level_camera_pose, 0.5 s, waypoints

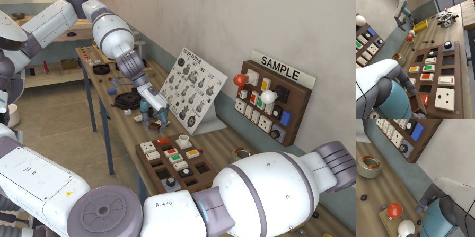R 373 572 495, 0 100 1, 56 -1 83, 32, tips 21 21 153, 21 94 155, 9 54 93. L -68 576 837, -1 100 0, -90 -1 44, 26, tips 21 -26 153, 23 -87 155, 8 -56 78. Camera 686, 2 54 84, 100 -4 0
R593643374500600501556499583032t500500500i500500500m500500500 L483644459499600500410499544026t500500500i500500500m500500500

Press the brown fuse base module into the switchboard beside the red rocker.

Rm500501500 L493644449500600501404501471011t501486497i502515497
